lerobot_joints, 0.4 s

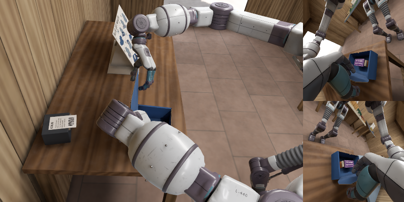R joints 115 40 -85 73 125 -79 -114, 831 -152 978, 32 26 -91, -71 70 -6, 54, tips 22 21 153, 30 96 155, 6 96 154. L joints 108 41 -74 76 119 -80 -108, 826 157 977, 33 -26 -91, 66 75 3, 48, tips 21 -24 153, 30 -92 155, 6 -93 155. Torso joints 413. Base. Camera 744 736 1673, 2 -74 -67, -99 -8 7
{"right_j1.pos": 115.2, "right_j2.pos": 39.6, "right_j3.pos": -85.4, "right_j4.pos": 73.2, "right_j5.pos": 125.4, "right_j6.pos": -79.3, "right_j7.pos": -114.4, "right_grip.pos": 46, "right_thumb_x.pos": 21.5, "right_thumb_y.pos": 21.0, "right_thumb_z.pos": 153.2, "right_index_x.pos": 30.0, "right_index_y.pos": 95.7, "right_index_z.pos": 154.6, "right_middle_x.pos": 6.2, "right_middle_y.pos": 95.8, "right_middle_z.pos": 154.3, "left_j1.pos": 108.1, "left_j2.pos": 41.0, "left_j3.pos": -74.0, "left_j4.pos": 75.9, "left_j5.pos": 118.9, "left_j6.pos": -80.4, "left_j7.pos": -108.0, "left_grip.pos": 40, "left_thumb_x.pos": 21.2, "left_thumb_y.pos": -24.0, "left_thumb_z.pos": 153.0, "left_index_x.pos": 29.7, "left_index_y.pos": -92.1, "left_index_z.pos": 154.8, "left_middle_x.pos": 5.9, "left_middle_y.pos": -92.6, "left_middle_z.pos": 154.6, "t1.pos": 413.0, "forward.pos": 0.0, "left.pos": 0.0, "turn_left.pos": 0.0}

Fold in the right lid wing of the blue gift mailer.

{"right_j1.pos": 114.8, "right_j2.pos": 39.8, "right_j3.pos": -85.3, "right_j4.pos": 74.5, "right_j5.pos": 125.3, "right_j6.pos": -78.2, "right_j7.pos": -113.2, "right_grip.pos": 40, "right_thumb_x.pos": 21.6, "right_thumb_y.pos": 25.0, "right_thumb_z.pos": 153.2, "right_index_x.pos": 30.0, "right_index_y.pos": 91.1, "right_index_z.pos": 154.6, "right_middle_x.pos": 6.2, "right_middle_y.pos": 92.4, "right_middle_z.pos": 154.3, "left_j1.pos": 107.9, "left_j2.pos": 40.6, "left_j3.pos": -74.2, "left_j4.pos": 76.4, "left_j5.pos": 118.7, "left_j6.pos": -79.5, "left_j7.pos": -107.5, "left_grip.pos": 35, "left_thumb_x.pos": 21.7, "left_thumb_y.pos": -30.5, "left_thumb_z.pos": 152.5, "left_index_x.pos": 29.7, "left_index_y.pos": -86.9, "left_index_z.pos": 154.3, "left_middle_x.pos": 5.9, "left_middle_y.pos": -90.0, "left_middle_z.pos": 154.1, "t1.pos": 412.0, "forward.pos": 0.0, "left.pos": 0.0, "turn_left.pos": 0.0}
